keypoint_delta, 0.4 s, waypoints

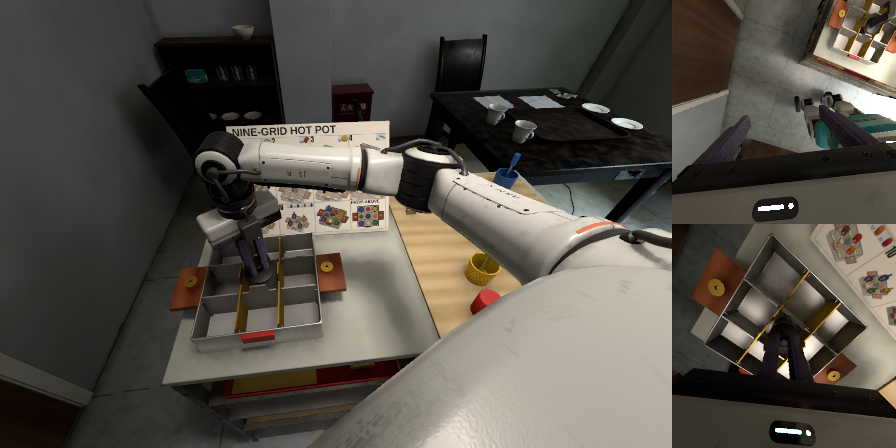R -165 466 344, 0 100 0, 79 0 62, 15. L -396 75 -73, 0 100 0, 82 0 57, 128. Base. Head -34 45. Camera 572, 0 70 71, 100 0 0

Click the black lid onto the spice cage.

R501500500486500490510501509 L500500501 B500500500 E501500
